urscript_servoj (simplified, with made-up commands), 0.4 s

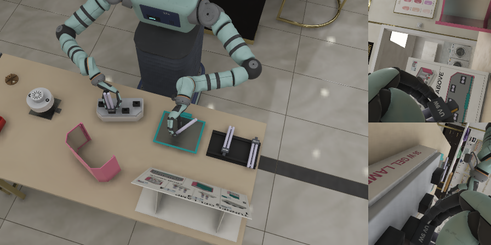R joints 58 51 -35 108 -119 47 93, 612 -71 81, 82 26 -51, -29 96 2, 26, tips 7 19 104, 20 57 106, 6 58 105. L joints 69 69 -56 118 23 -77 78, 655 238 111, 67 34 -66, -74 38 -56, 27, tips 13 -18 104, 20 -57 106, 5 -57 105. Torso joints 135. Base. Camera 1225 412 1406, -43 -11 -90, -29 96 2
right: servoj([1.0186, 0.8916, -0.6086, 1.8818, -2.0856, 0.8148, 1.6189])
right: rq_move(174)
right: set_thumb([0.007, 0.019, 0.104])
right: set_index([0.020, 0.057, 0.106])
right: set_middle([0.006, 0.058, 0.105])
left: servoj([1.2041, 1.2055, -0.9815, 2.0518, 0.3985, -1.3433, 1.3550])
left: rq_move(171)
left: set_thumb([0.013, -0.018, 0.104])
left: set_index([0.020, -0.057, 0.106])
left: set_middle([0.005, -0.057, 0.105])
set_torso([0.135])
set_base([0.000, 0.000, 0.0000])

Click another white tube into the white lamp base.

right: servoj([1.0153, 0.8906, -0.6083, 1.8803, -2.0827, 0.8114, 1.6149])
right: rq_move(216)
right: set_thumb([0.008, 0.024, 0.103])
right: set_index([0.020, 0.055, 0.105])
right: set_middle([0.006, 0.056, 0.105])
left: servoj([1.2550, 1.1342, -1.0131, 2.0484, 0.4249, -1.3652, 1.2557])
left: rq_move(217)
left: set_thumb([0.014, -0.039, 0.098])
left: set_index([0.019, -0.047, 0.103])
left: set_middle([0.005, -0.048, 0.102])
set_base([0.000, 0.000, -0.0001])
